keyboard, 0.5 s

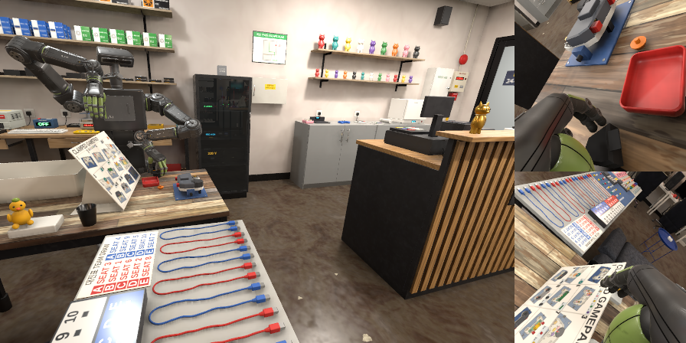R -710 137 1131, 0 100 0, 41 0 -91, 96, tips 15 -12 123, 21 106 124, 4 106 125, -13 107 122, -28 104 102. L -559 480 1316, -1 100 0, -93 -1 36, 60, tips 15 -9 125, 24 -85 125, 7 -84 126, -10 -41 65, -22 -40 58. Base. Camera 1244, 1 32 95, 100 -4 0

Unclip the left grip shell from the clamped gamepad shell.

L> d2 r31 x1 little 1 0 1
